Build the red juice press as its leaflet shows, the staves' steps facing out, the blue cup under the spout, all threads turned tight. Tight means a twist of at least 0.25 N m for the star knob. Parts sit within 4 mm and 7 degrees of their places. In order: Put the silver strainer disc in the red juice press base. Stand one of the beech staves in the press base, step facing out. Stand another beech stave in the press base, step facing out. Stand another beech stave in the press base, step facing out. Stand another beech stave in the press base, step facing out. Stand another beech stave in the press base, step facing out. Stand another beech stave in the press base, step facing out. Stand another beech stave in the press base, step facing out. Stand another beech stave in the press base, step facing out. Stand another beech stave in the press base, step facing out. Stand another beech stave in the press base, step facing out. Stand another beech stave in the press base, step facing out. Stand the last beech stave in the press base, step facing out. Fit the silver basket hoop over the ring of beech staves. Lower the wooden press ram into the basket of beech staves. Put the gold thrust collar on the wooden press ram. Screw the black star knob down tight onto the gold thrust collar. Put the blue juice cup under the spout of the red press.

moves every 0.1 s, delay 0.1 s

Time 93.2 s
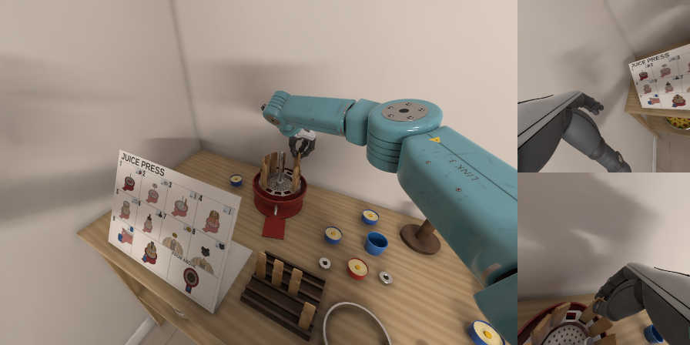C538 R535592399493598520594500534004t515537625i521555626m504557625e558536323 L379537282500600501534501406096t515512623i521394624m504394625e370541211 E480537

R499500500
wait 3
R500500500499501500500
R500501501498503499500
R499503500498503499500
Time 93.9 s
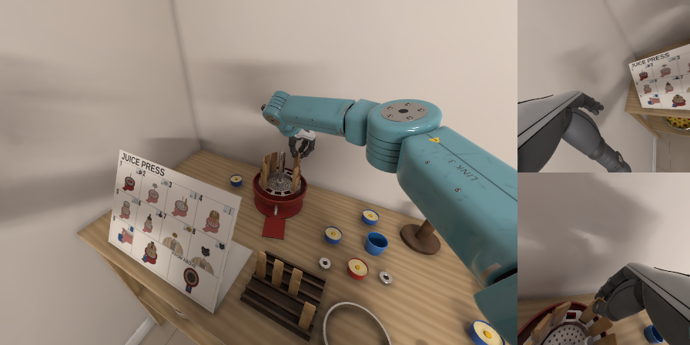C538 R535592399493598520594500534004t515537625i521555626m504557625e557536323 L379537282500600501534501406096t515512623i521394624m504394625e370541211 E480537

R499505500
R501506500
R501506500
R500505500
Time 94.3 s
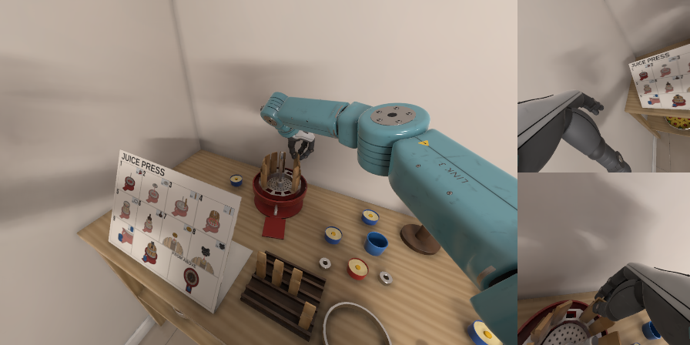C538 R535594399495598518595500531004t515537625i521555626m504557625e554537323 L379537282500600501534501406096t515512623i521394624m504394625e370541211 E480537

R500505500
R500506500
R500506500t501509497i500493498m500498500
R500506500t500503499i500498499m500499500
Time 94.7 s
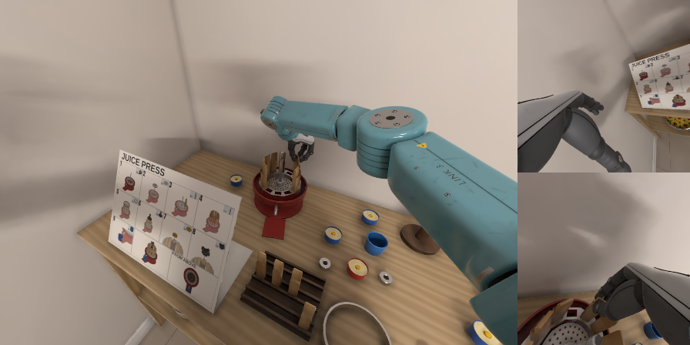C538 R535596399495598518595499531004t515537625i521555626m504557625e554539323 L379537282500600501534501406096t515512623i521394624m504394625e370541211 E480537

R500506500t500499500i500501500m500501500
R500504500t500499500
Rt500498500i500502500m500502500
Rt500498500i500502500m500503500
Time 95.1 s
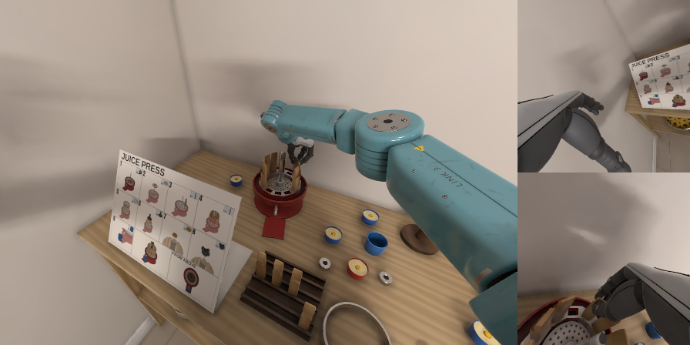C538 R535598399495598518595499531007t515536625i521557626m504558625e554540323 L379537282500600501534501406096t515512623i521394624m504394625e370541211 E480537

Rt500495500i500507500m500506500
Rt500495500
Rm500502500
Ri500501499
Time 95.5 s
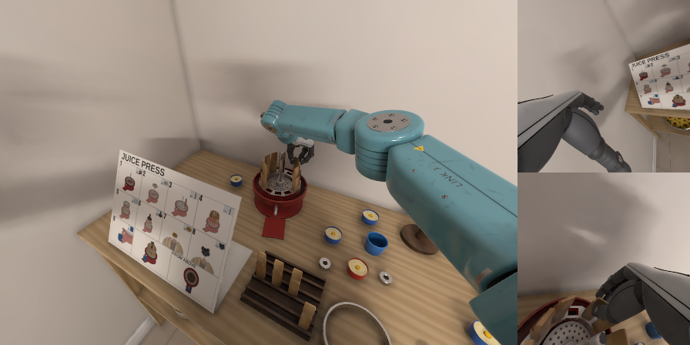C538 R535598399495598518595500531014t515533625i521561626m504562625e554540323 L379537282500600501534501406096t515512623i521394624m504394625e370541211 E480537

hold
R500498500
R500494500
R500487500
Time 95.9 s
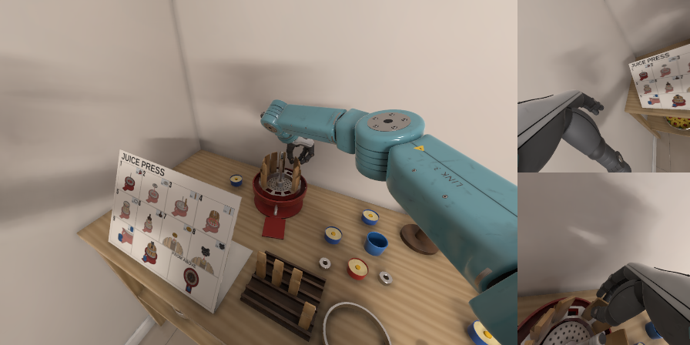C538 R535598399495598518595499531018t515530625i521563625m504563625e554540323 L379537282500600501534501406096t515512623i521394624m504394625e370541211 E480537

R499478497499498500500
R498465491497494499500
R498463480495491498500
R496478462495489498500e534477497
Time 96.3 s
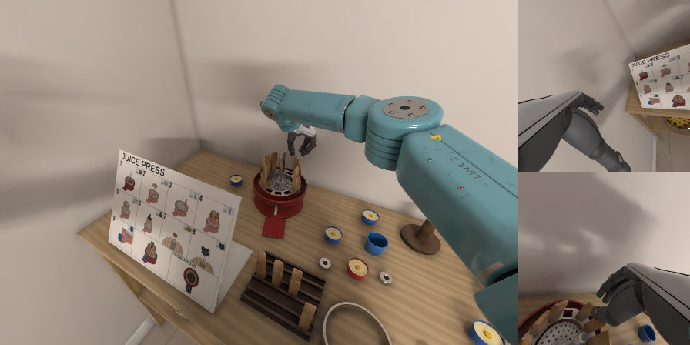C538 R534586397495599515593499536018t515530625i521563625m504563625e557535323 L379537282500600501534501406096t515512623i521394624m504394625e370541211 E480537

R494494449494488498500e539483494
R492500441493487497500e533489494
R491501438493487496500e527493494
R491501436493487496500e520491493
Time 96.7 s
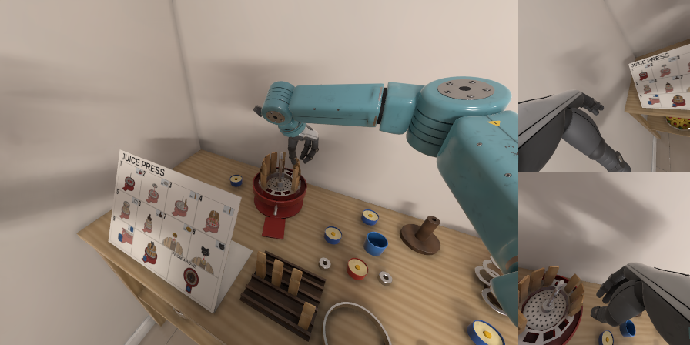C538 R531583375497600507585499553018t515530625i521563625m504563625e572527321 L379537282500600501534501406096t515512623i521394624m504394625e370541211 E480537

R491501435494487496500e510480493
R491504435493487496500e504476493
R491508436493486495500e497476494
R491515438493486494500e488485498
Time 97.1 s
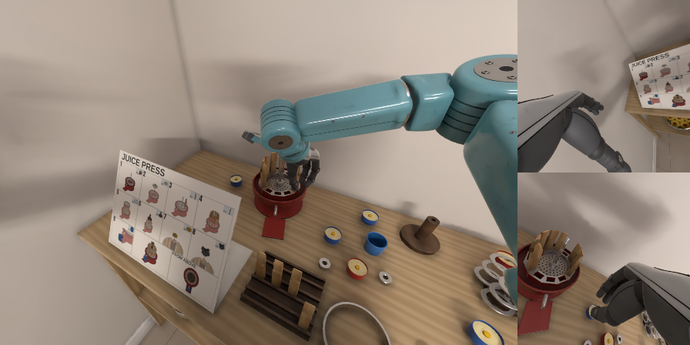C537 R528584347502600499573499568018t515530625i521563625m504563625e578520318 L379538282500600501534501406096t515512623i521394624m504394625e370541211 E480537

R491522439494486494500e483496503
R491530442494486494500
R492535447494487494500
R493534455495489495500
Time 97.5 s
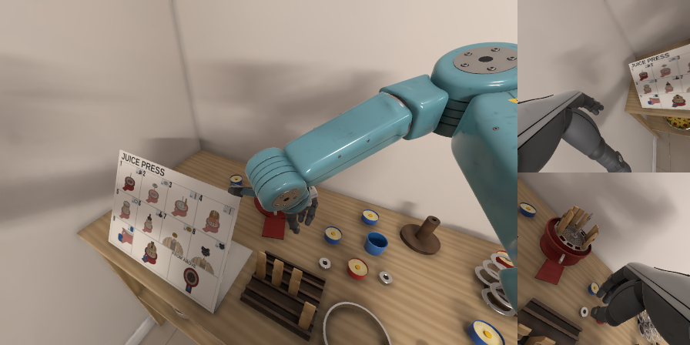C538 R525592325511599494559499581018t515530625i521563625m504563625e571518319 L379537282500600501534501406096t515512623i521394624m504394625e370541211 E480537

R494529464496491496500
R496522478498494498500
R498516490
R500509497
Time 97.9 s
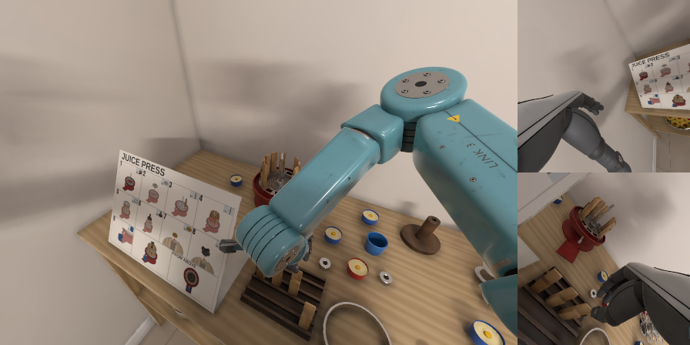C538 R523605309518598491547499588018t515530625i521563625m504563625e559525322 L379537282500600501534501406096t515512623i521394624m504394625e370541211 E480537

R500503499499500500500
hold
hold
hold
R500510501
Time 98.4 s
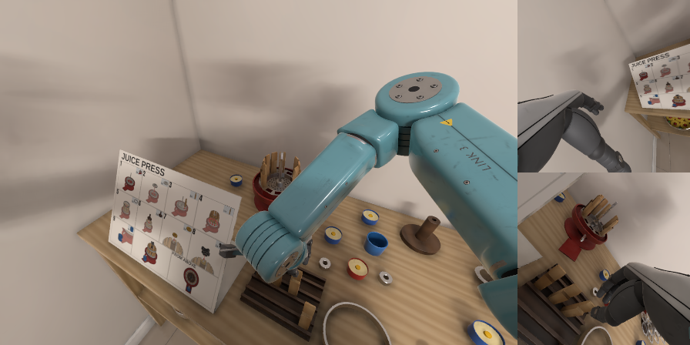C538 R523606308518598490547500588018t515530625i521563625m504563625e558527322 L379537282500600501534501406096t515512623i521394624m504394625e370541211 E480537

R500520501t500504500i500498500m501497500e493512501
R500523500t500507500i500496500m501495500e491513501
R500518500m500495500
R500510500t500506500i500496500m500495500
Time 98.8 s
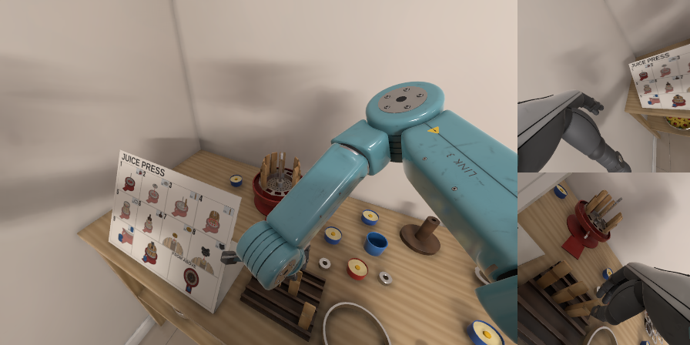C538 R523613309519598490547500588013t515533625i521562625m504561625e556531323 L379538282500600501534501406096t515512623i521394624m504394625e370541211 E480537

R500503500t500506500i500496500m500495500
Rt500504500i500496500m500495500
Rt500503499i500499500m500499499
Rt501507498i500498499m500498499
